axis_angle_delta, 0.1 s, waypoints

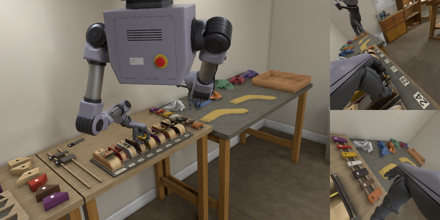R 628 -9 1017, -6 4 -100, 99 -11 -6, 96, tips 15 -12 123, 26 105 124, 5 106 125, -16 106 122, -40 102 103. L 293 206 929, -10 -19 -98, -76 64 -4, 30, tips 15 -26 123, 23 -71 125, 5 -72 124, -11 -40 66, -27 -37 59. Base. Camera -1018 -349 1698, 88 28 -39, 28 -96 -6

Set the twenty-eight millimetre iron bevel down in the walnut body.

right position: -0.1 0.0 0.0; thumb: 0.0 0.0 0.0
left position: 0.0 0.1 0.0; rotation: 0.18 -0.60 0.78 0.6; gripper: 4.0; thumb: 0.0 0.7 0.1; index: 0.0 -0.3 0.1; middle: 0.0 -0.3 0.1; ring: 0.0 0.0 0.1; little: 0.0 0.0 0.1
base: 0.0 0.0 0.0
